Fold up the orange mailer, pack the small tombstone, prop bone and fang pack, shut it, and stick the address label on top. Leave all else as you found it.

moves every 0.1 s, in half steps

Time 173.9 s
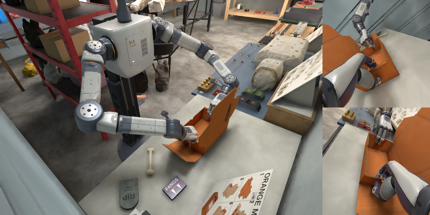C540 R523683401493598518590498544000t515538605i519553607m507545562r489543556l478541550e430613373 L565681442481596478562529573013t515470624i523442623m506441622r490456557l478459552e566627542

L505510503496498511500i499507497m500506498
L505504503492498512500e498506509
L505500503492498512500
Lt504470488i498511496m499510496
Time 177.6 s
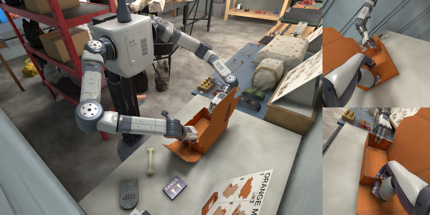C540 R524683401493598518590498544000t515537605i519553607m507546562r489543556l478542550e430613373 L565681443479594473561534572005t515464623i522444624m506444624r490456557l478459551e566627544

L496554493512498500500t502483494i500505498m500505497
L496556493
L496554493511500504500t502484495
Li499504498m499505497
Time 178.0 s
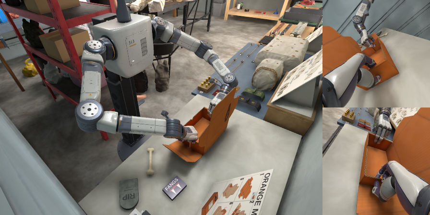C540 R523683401493598518590498544000t515537605i519553607m507546562r489543556l478542550e430613373 L565681443483595475562530573005t515464623i523444624m507443624r490456556l478459551e566627544

hold
Lt501485496i499504499
R502522502t503509496i501493496m500499502 L495550495513500503500t502477491i499508497m500508496r500501500
R505522505t504514492i502489493r500500501l501500502 L494542493523498495500t503473488i498510496m500510495
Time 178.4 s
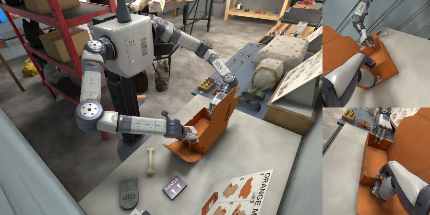C540 R524683402493598518590499544000t515537605i519553607m507546562r489543556l478542550e430613373 L565681443485596477562528573005t515463623i523444624m506443624r490456556l478459551e567626544

R508520507t502507497i501494497m500500501l500500501 L492534491531500490500t503472488i498511496
R505518503t501500500i500500499m500501500r500500499l499500500 L492528491534500485500e515468466
R502516502t501498500i500503500m500500499r500500499l500500499 L492524493529500490500r500500501
R500512498t501496500i499505500m500499500 L495524495518500496500
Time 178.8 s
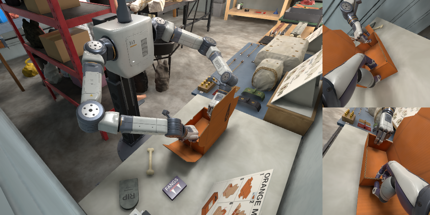C540 R524683403492598518590499544000t514536606i519553606m507547562r489543556l477541550e431613373 L565681443495600492563510577004t515463623i523445624m507444623r490457555l478459551e570620540

R501494496t501491500i498513501m500498503r500499502l501500503
R504468489t501486501i498514501m500497508r500500505l501499504
R509440484500500500500t501491502i498511501m500497510r501499505l501498507
R508422478497498496500t501496500m500499508r501497505l501499504e491458488
